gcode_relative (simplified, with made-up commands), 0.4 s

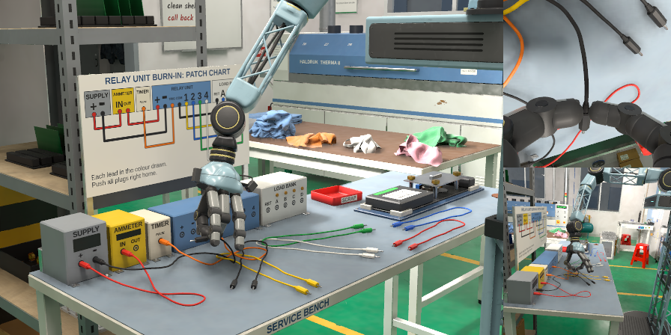R 593 286 95, -16 33 -93, -97 14 22, 4, tips 0 -16 158, 30 96 176, 0 12 160, -30 97 175. Base. Camera -629 1091 571, 78 -59 -21, -61 -79 -1

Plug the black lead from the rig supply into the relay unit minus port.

G91 G1 X48.5 Y-37.7 Z8.8 A-0.3 B-2.3 C-28.0 S0.0
M100 (thumb) 0.0 5.1 -3.1
M100 (middle) 0.0 -8.9 -5.8
M100 (ring) 0.0 -1.5 0.6
